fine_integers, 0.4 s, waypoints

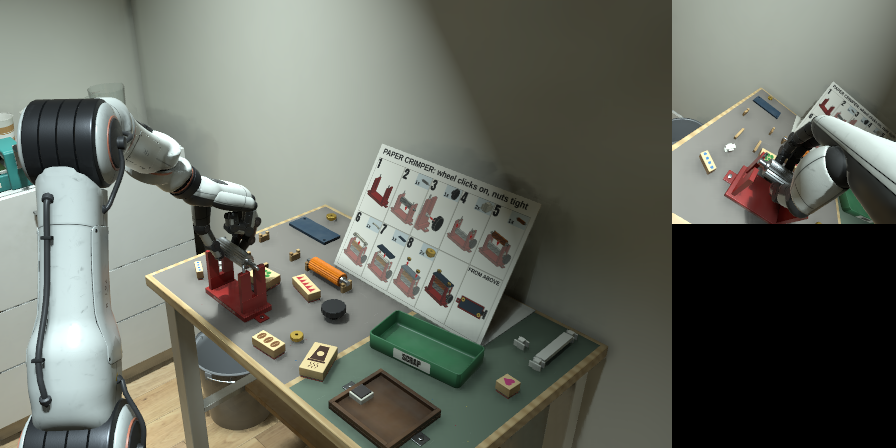R 642 305 129, 6 -3 -100, 97 -25 6, 25, tips 22 43 176, 34 90 178, 9 90 178, -14 60 80, -31 59 73. Base. Camera -246 -558 831, 73 49 -47, 55 -83 0
64228,30539,12852,24345,18913,453,2527,2173,4316,17608,3401,8968,17751,886,8977,17771,-1420,6037,7989,-3094,5903,7258,0,0,0

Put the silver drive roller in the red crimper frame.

64376,30573,11449,24287,18707,386,1062,2538,7687,16370,3155,7357,17242,795,7276,17063,-1440,6073,7949,-3037,5899,7257,-4,-20,0
